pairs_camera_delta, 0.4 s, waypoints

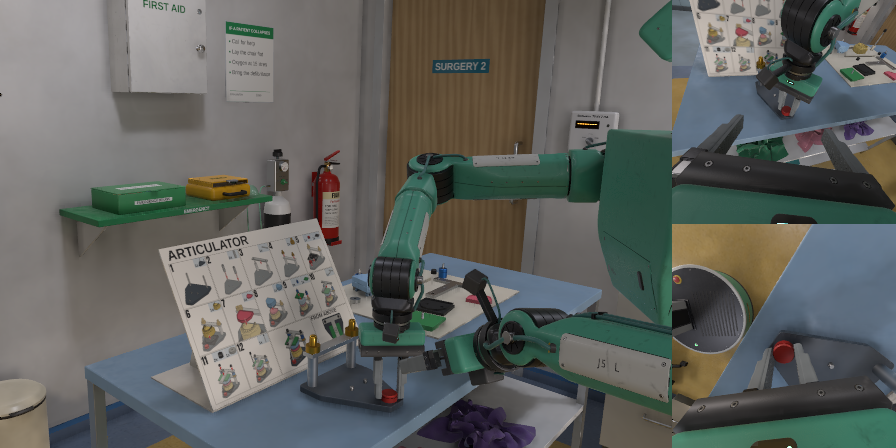R 95 297 1072, -2 98 19, -100 -1 -7, 28. L 158 205 911, -43 32 84, 88 -7 47, 110. Base. Camera 540, 3 -98 -21

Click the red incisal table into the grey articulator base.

R: position x=-1 y=+0 z=+0 rotation rx=+0.1 ry=+0.0 rz=+0.2 grip=+14 | L: position x=+0 y=+0 z=+0 rotation rx=+0.0 ry=-0.1 rz=-0.2 | base forward=+0 left=-1 turn_left=+0.0
